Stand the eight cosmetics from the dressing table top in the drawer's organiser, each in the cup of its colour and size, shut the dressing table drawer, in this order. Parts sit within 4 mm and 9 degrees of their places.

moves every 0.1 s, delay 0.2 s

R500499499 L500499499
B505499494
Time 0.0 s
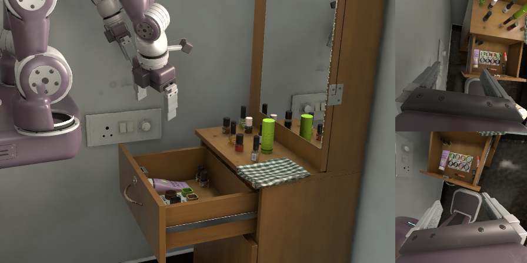C520 R475590544500592539571528435094e435483507 L449588666539592509530496405095e400491616

B518497479
R501501500 B533494462
B544491450
R506502500 B546491448
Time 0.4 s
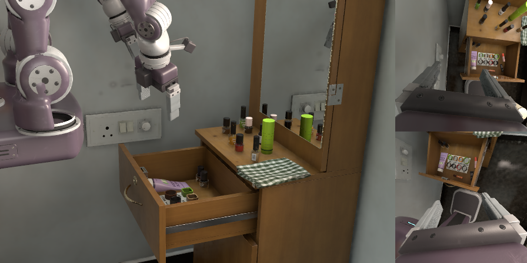C520 R479590541502592539568527432094e437483506 L458587665540591507526496403095e405491616

B541492453
B527495467
B512498485
hold
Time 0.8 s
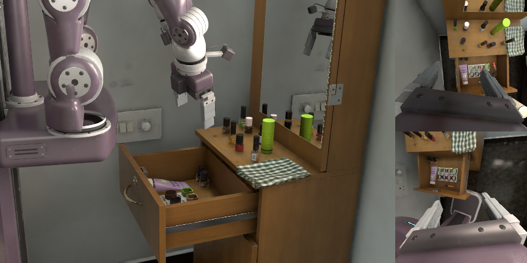C520 R500591532507592538557528423094e451483503 L498589657539592501511496401095e436491617

hold
hold
L503501500
hold
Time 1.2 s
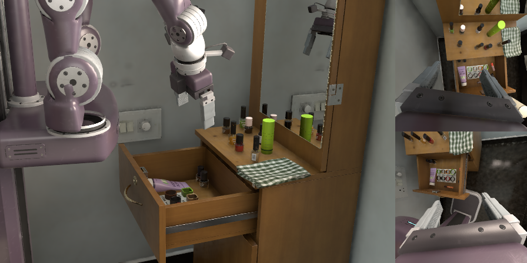C520 R499590531508592538556527422094e452483502 L498588656540592501510496401095e440490616

hold
hold
L503503489
L508509478501501500500
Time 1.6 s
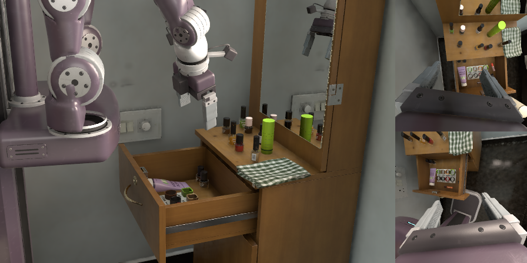C520 R500590531508592538556528422094e453483502 L499588656540592501510496401095e441491616

L513514466501502499500
L517517457501503499500
L519519453502503499500
L519520452501503499500
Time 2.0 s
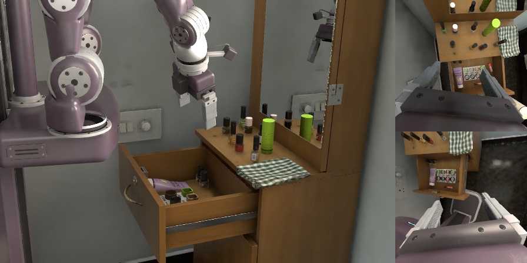C520 R500590531508592538556528422094e453483502 L504593645540591501508497400095e443491614

L517517456501503498500
L514514463
L510510474500501499500
L506506484500501499500
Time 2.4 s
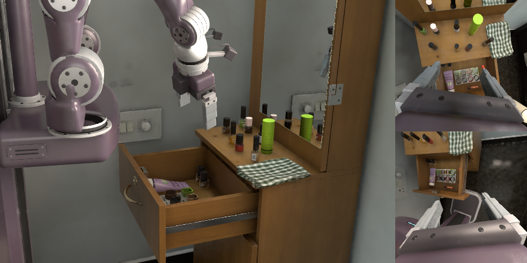C520 R500590531508592538556528422094e453483502 L512602625542591502504500400095e449494607

L503502491
L501500495
hold
hold
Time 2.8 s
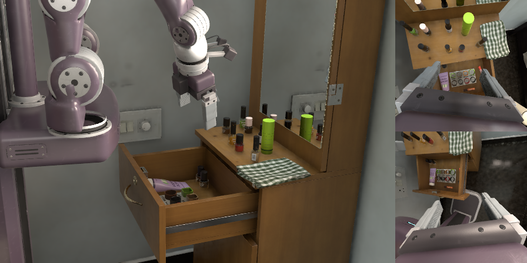C520 R500590531508592538556528422094e453483502 L514605619542591502503500400095e452496604

hold
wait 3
L499498499
hold
hold
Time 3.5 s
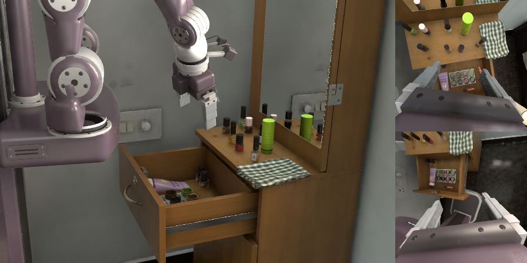C520 R500590531508592538556528422094e453483502 L514605618543590501503500400095e452496604

hold
L504505504500502501460
L510510509500504501460
L515516513500505501463
L518519516500505501500
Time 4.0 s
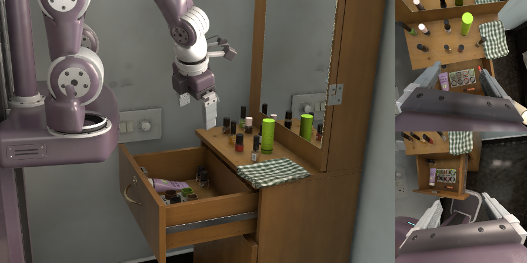C520 R500590530508592538556528422094e453483502 L515605619542591501502500400077e453497605

L520520517500506501500
L520520518501506501500
L519518516501506501500
L517515514501505501500
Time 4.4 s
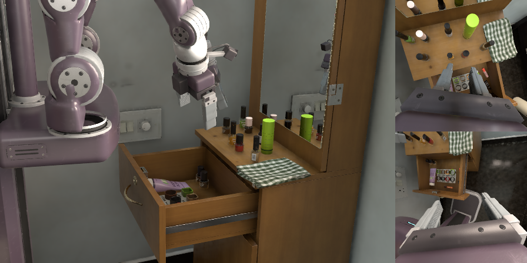C520 R500590531508592538556528422094e453483502 L523614626540592497494500400040e463505611

L511511511500503501500
L507506506500502500500
L504503503
hold
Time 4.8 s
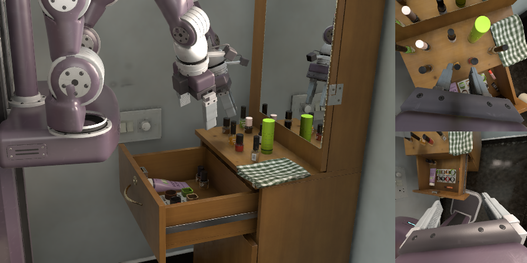C520 R500590531508592538556528422094e453483502 L530621632537593495486500401040e471512617

hold
L500499500
hold
hold
L500507501500501500500
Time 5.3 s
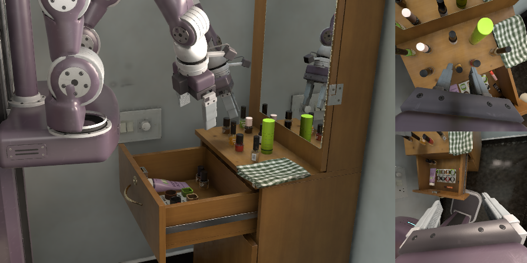C520 R500590531508592538556528422094e453483502 L532622633537593494485500401040e472514618

L501516501
L501520501
L500519500
L499515500
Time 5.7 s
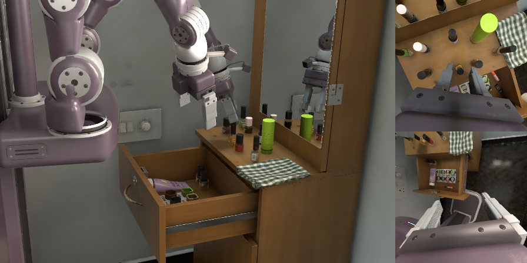C520 R500590531508592538556528422094e453483502 L532627633537593494484500401040e474517619

L498511499
hold
L499500500
hold
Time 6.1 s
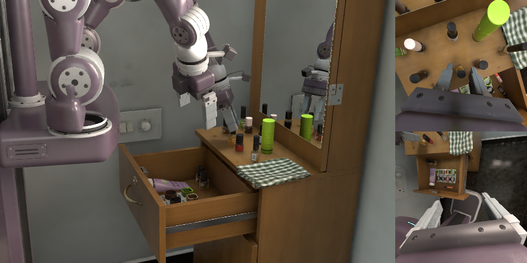C520 R500590531508592538556528422094e452483502 L532634633537593494484500401040e476523620

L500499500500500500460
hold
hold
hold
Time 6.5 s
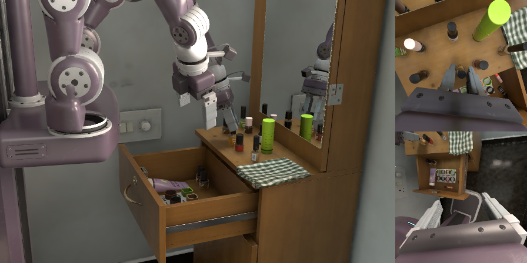C520 R500590531508592538556528422094e453483502 L532634634537593494484500401017e476523620

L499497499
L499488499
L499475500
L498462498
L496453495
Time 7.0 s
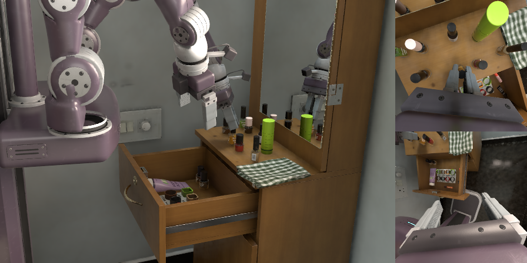C520 R500590531508592538556528422094e453483502 L532631633537593494485500401017e475521619

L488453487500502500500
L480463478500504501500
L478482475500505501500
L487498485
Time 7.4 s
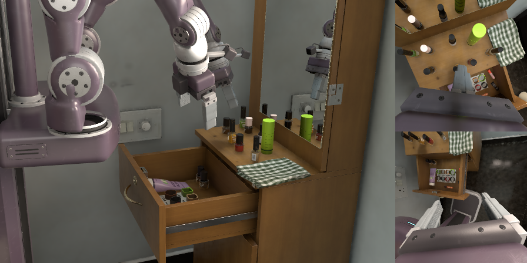C520 R500590531508592538556528422094e453483502 L530613631538592494484500401000e468507615

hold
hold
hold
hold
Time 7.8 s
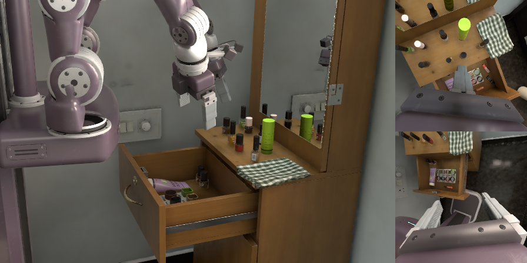C520 R500590531508592538556528422094e453483502 L524609624537593493479501402000e463502611

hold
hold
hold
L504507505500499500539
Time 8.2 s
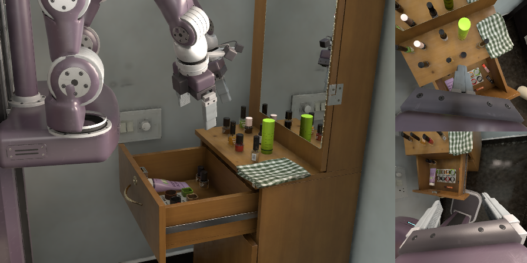C520 R500590531508592538556528422094e453483502 L524609624537593492479500402000e463502612

L508516511500498500500
L511523515500497500500
L513525516500496499500
L510519512
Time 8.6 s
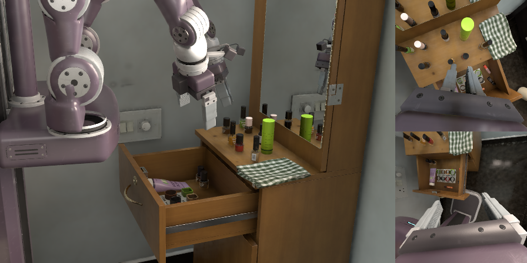C520 R500590531508592538556528422094e453483502 L526613627536593493481500402038e466505613

L506512508500498500500
L503505504
L501502502
hold
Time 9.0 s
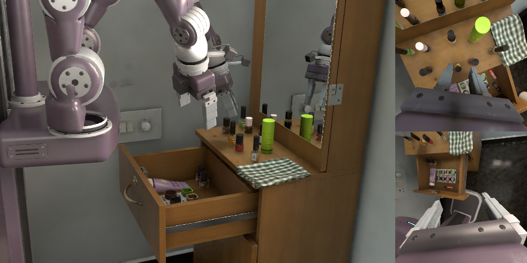C520 R500590531508592538556528422094e452483502 L531622632537593494485499401040e472513618

hold
hold
L500507500500499499500
L500516501500498499500
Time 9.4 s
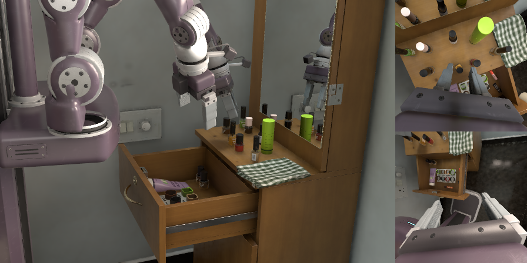C520 R500590531508592538556528422094e453483502 L531622633537593494485500401040e473514618

L499520501500498500500
L499519500
L500515500
L499511500
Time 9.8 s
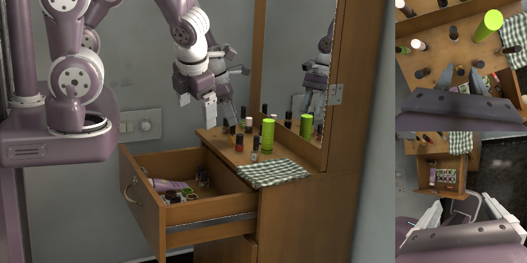C520 R500590531508592538556528422094e453483502 L532630633537593495487499401040e474519619

hold
L499500499
hold
L500499499501500500461
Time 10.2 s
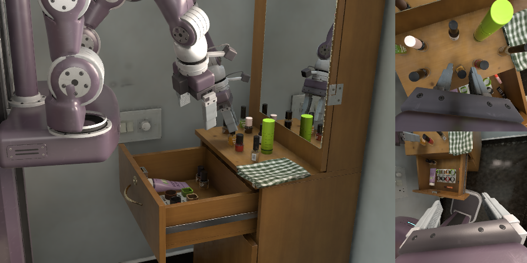C520 R500590531508592538556528422094e452483502 L532634634537593495488500401040e476523620

hold
L499499500500500500500
hold
L499497500
